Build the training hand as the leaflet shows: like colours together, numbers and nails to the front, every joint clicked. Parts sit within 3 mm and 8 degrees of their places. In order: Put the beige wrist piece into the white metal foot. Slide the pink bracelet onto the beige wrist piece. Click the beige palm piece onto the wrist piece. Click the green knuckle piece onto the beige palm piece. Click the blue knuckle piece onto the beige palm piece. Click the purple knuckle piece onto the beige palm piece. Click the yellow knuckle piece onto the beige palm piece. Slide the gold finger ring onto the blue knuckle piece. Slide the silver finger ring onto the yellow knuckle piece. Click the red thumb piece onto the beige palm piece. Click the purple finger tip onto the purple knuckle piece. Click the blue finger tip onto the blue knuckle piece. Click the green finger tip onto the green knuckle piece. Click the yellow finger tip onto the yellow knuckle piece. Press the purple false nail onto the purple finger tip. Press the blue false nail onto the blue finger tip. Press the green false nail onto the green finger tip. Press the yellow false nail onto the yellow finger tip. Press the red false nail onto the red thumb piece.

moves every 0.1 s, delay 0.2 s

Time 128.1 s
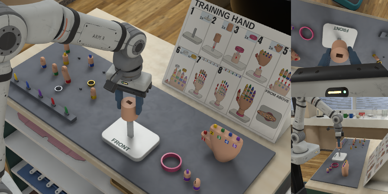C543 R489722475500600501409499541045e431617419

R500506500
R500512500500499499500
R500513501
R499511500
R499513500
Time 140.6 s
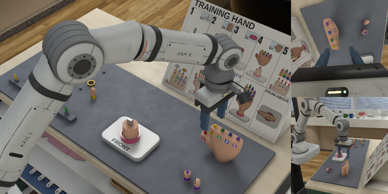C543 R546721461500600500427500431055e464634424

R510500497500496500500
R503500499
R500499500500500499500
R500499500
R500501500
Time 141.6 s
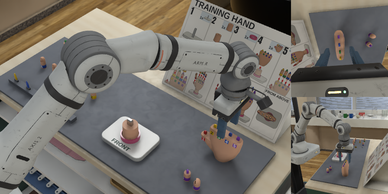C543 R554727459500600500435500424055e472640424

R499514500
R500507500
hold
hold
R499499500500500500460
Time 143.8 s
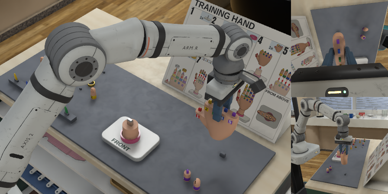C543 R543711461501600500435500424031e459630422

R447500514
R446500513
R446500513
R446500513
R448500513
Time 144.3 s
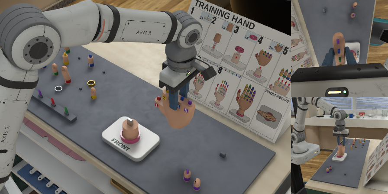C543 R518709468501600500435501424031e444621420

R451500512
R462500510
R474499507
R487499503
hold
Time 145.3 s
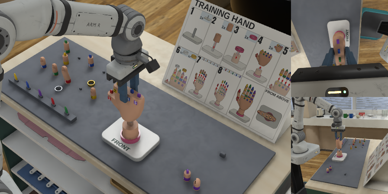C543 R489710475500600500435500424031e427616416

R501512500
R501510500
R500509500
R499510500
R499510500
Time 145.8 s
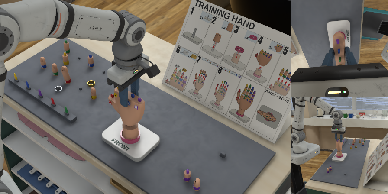C543 R489715475500600500435500424031e429616417

R500510500
R500510500
R500513500
R500513500
hold
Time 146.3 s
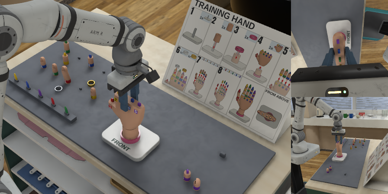C543 R489718475501600500435501424031e430617418

hold
R500505500500500500500
R500498500
R500497500
R500496500
hold
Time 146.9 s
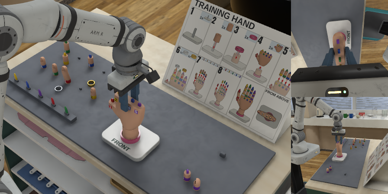C543 R489718475501600500435501424031e430617418

hold
R500497500500500500515
hold
hold
hold
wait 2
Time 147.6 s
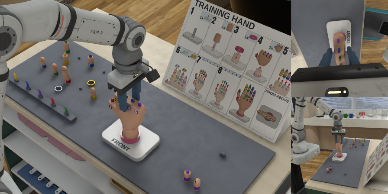C543 R489717475501600500435501424046e429617418

hold
hold
R500489500
R499478502
R494472509
R489475518
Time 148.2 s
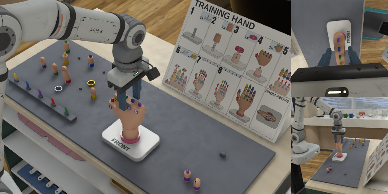C543 R489713476501600500435501424046e428616417

R484487531
R479502540
R476511545
R475513546500500500497
R475513545
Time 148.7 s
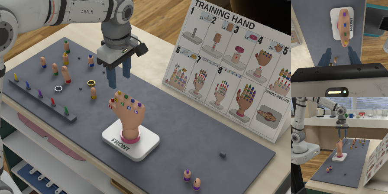C543 R480709492501600500435500424046e427617423

R475514545
R475514546
R475514546501500501497
R475514545
R475513545
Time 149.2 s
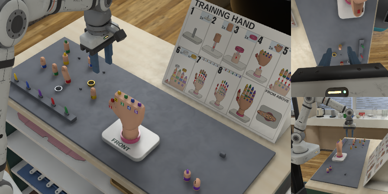C543 R466716517501600500435500424040e428624440

R475513546
R475514546501500500496
R475514545
R475513545
R475513546
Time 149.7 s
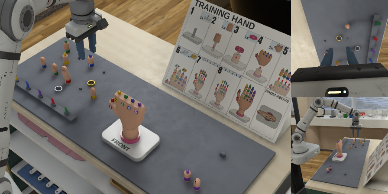C543 R453723542501600500435501424036e427635458

R476514546
R476514545500500500500
R476514545
R476513544
R477512541
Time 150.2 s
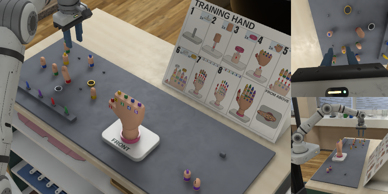C543 R441729564501600500435500424036e424649473

R482510532
R488507522
R495503511
hold
hold
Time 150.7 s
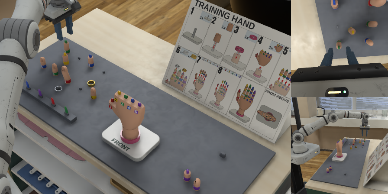C543 R432735581501600500435500424036e420672488

hold
R500510500
R500521500
R500529500
R500531500
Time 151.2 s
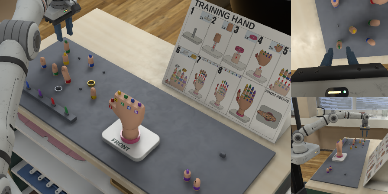C543 R431738581501600500435501424036e419673489

R500525500
R500516500
R500508499
hold
hold
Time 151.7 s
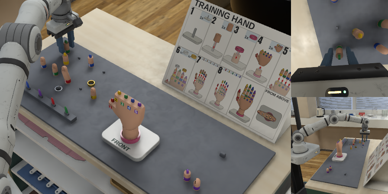C543 R432750581501600500435501424036e420677490

R500499500500500500464
hold
hold
hold
hold
hold
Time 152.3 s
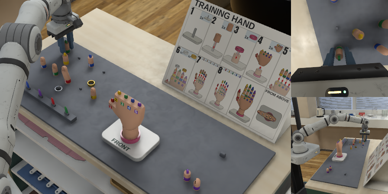C543 R432750581501600500435501424019e420677490

hold
hold
R500490500
R501480499
R503470495
R506467488
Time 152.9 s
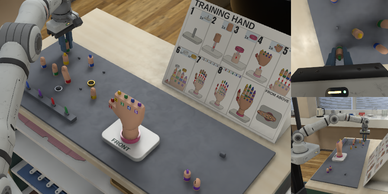C543 R432748581501600500435501424018e420676490

R513470475
R520476463
R523480456
R523482454
R524482454
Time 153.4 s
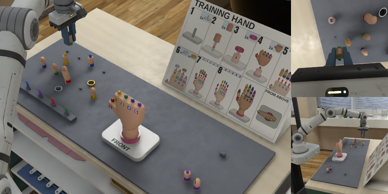C543 R440733566500600501435501424018e423654477

R525482454
R524482455
R524482455
R524482454
R524482454
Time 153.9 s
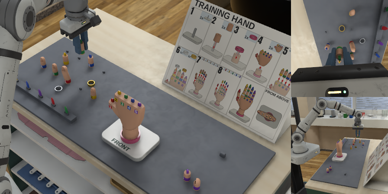C543 R451724544500600501435501424018e426638462

R524482455
R524483455
R524483454
R524482454
R524482455
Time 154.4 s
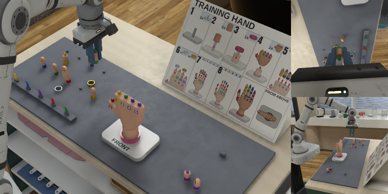C543 R465714517500600501435501424018e428623439

R524482455499499500500
R525483455
R525483455
R524486455
R522490458
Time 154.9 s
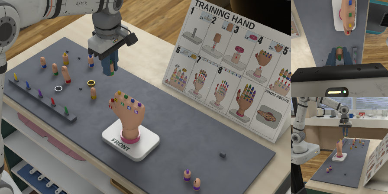C543 R478705493500600500435500424018e426617422

R518495466
R513498477
R506499489
R502499497
R500500500
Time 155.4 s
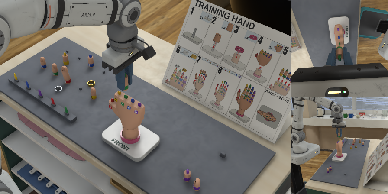C543 R486703477500600500435500424018e425615415

hold
R500501500
R500507500
R500514500
R500515500
R500512500
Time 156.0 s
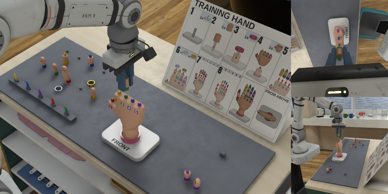C543 R487705477500600500435500424018e426615415

R500510500
R500510500
R500511500
R500510500
R500510500
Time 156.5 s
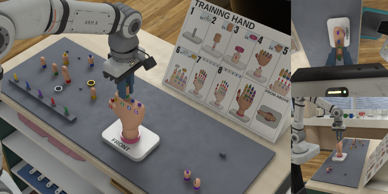C543 R487710477500600500435500424018e427616417

hold
hold
R500504500500500500500
R500498500
R500497500
hold
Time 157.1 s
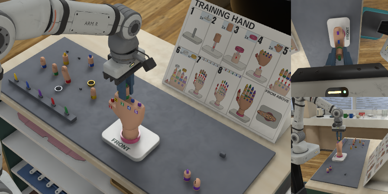C543 R487711477501600500435500424018e427616417

hold
R500497500500500500513
hold
hold
hold
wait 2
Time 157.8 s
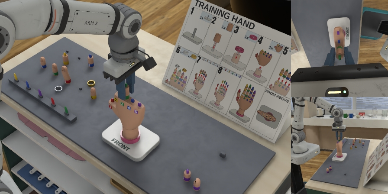C543 R487710477501600500435500424029e427616416

hold
hold
R500490500
R500481501
R498475504
R496477510
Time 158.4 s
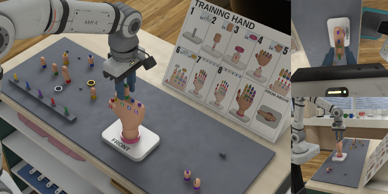C543 R487707477501600500435500424031e426615415

R492490521
R487506533
R484516542
R483520545
R482521546
